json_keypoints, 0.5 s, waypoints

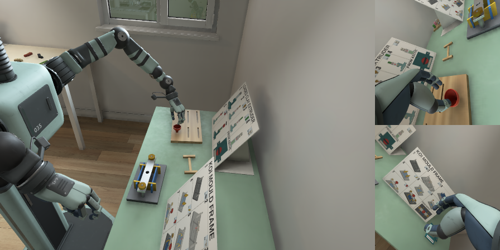R 405 -298 329, 1 0 -100, 100 -1 1, 34, tips 12 16 104, 20 63 105, 5 63 105, -8 34 55. L 523 396 96, 0 0 -100, -77 63 0, 34, tips 13 -16 105, 20 -63 106, 6 -63 105, -9 -34 55. Base. Camera 637 -561 792, -5 80 -60, 99 10 6
{"right": {"points": [403.5, -298.6, 449.1, 377.5, -298.1, 328.9, 431.7, -298.4, 329.4], "thumb": [12.3, 16.1, 104.2], "index": [19.9, 62.6, 105.3], "middle": [4.9, 63.2, 105.1], "ring": [-8.2, 33.5, 55.5]}, "left": {"points": [523.1, 395.7, 216.3, 502.2, 412.7, 96.2, 544.1, 378.4, 96.3], "thumb": [12.6, -15.9, 104.7], "index": [19.5, -62.8, 105.5], "middle": [5.5, -62.6, 105.0], "ring": [-8.5, -34.0, 55.3]}, "base": [0.0, 0.0, 0.000]}

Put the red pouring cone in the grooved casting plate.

{"right": {"points": [403.6, -298.5, 449.1, 377.4, -298.1, 328.9, 431.9, -298.4, 329.4], "thumb": [11.7, 15.8, 104.2], "index": [19.9, 62.5, 105.3], "middle": [5.0, 63.5, 105.4], "ring": [-8.2, 33.5, 55.6]}, "left": {"points": [524.3, 398.1, 204.6, 495.4, 421.7, 84.6, 553.3, 374.1, 84.6], "thumb": [12.6, -5.5, 104.6], "index": [19.5, -73.3, 105.5], "middle": [5.5, -73.1, 105.0], "ring": [-8.5, -34.0, 55.4]}, "base": [0.1, 0.1, 0.000]}
